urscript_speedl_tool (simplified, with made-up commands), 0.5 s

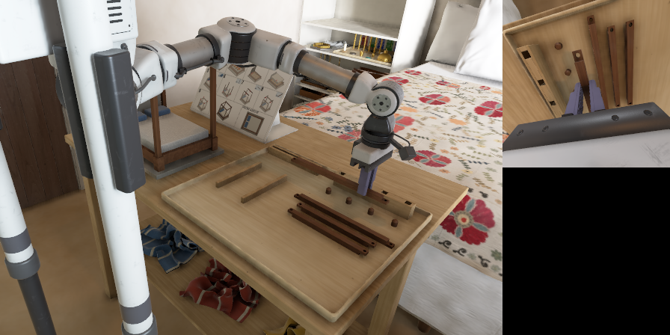R 296 470 760, 1 100 1, -70 1 -71, 13. Base. Camera 571, 2 49 87, 100 -5 0

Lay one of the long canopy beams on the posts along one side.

speedl(in_tool([-0.205, 0.010, -0.192, 0.00, 0.00, 0.00]), a=5)
rq_move(240)
set_base([0.000, 0.000, 0.000])
